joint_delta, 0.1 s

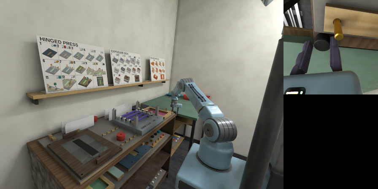R joints 45 60 -13 60 -8 71 -8, 480 -520 820, -1 0 -100, 94 34 0, 37. Torso joints 457. Base. Camera 61 704 1254, 54 -81 -21, -82 -57 6

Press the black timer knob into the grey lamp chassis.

R501501500500501498500500 B500500500
